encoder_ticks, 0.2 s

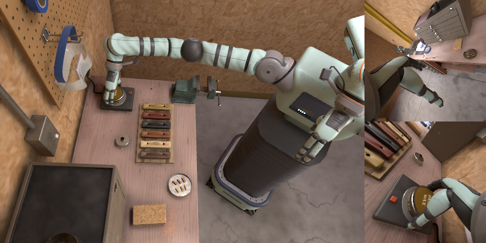R joints 32 79 5 38 125 -97 -32, 437 -698 39, -1 0 -100, 95 33 0, 81, tips 12 -13 102, 17 81 105, 3 81 105. L joints 154 39 -89 87 -103 105 -134, 402 -55 374, 0 0 -100, -100 0 0, 81, tips 13 10 103, 18 -89 104, 3 -89 105. Torso joints 226. Camera 828 -218 915, -46 -19 -87, -56 82 11
2408,2950,2103,2479,3473,939,1679,81,12,-13,102,17,81,105,3,81,105,3797,2496,1034,3040,878,3245,519,81,13,10,103,18,-89,104,3,-89,105,226

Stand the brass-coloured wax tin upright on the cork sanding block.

2408,2951,2103,2479,3473,939,1679,80,12,-12,103,17,77,106,3,79,106,3797,2497,1034,3041,878,3245,519,81,13,10,103,18,-89,104,3,-89,105,226
